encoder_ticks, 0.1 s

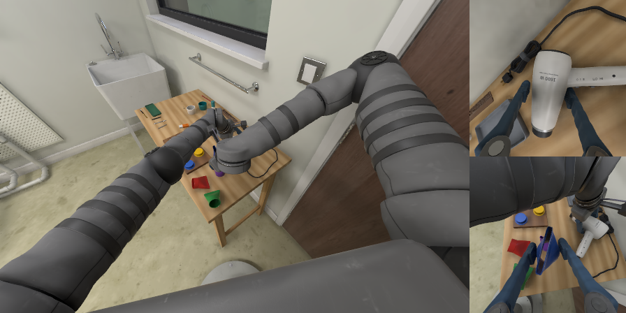R joints 102 23 -118 128 -162 85 -119, 502 -25 164, 63 14 -76, 47 -85 23, 47. L joints 69 -15 -66 19 -120 62 -107, 712 -157 37, 23 -49 -84, -86 30 -41, 78. Camera 96 -14 643, 64 -12 -76, -18 -98 0
3212,2311,710,3502,203,3017,695,47,2832,1876,1295,2261,686,2751,831,78

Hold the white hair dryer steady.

3212,2312,710,3502,203,3017,695,38,2827,1879,1297,2266,687,2742,832,42
